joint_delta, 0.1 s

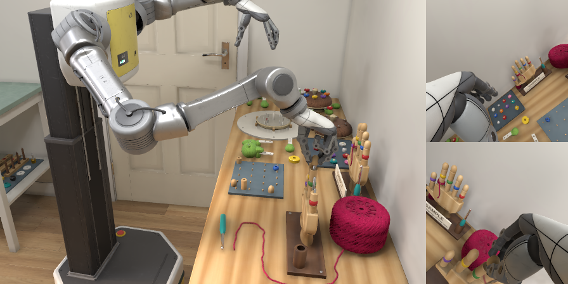R joints 45 48 -29 89 50 -70 20, 771 -334 249, 3 1 -100, 97 24 3, 11, tips 16 37 134, 26 65 135, 7 64 135, -11 47 60. L joints 85 54 -60 135 67 -99 95, 556 85 440, 0 0 -100, -100 0 0, 104, tips 9 10 133, 25 -112 135, 6 -113 135, -11 -113 131. Torso joints 815. Base. Camera 720 -1289 731, -20 88 -43, 98 22 0

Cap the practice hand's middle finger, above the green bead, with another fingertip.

R496499499500498504499489t498516495i498491497m500494497r500500500 B500500500
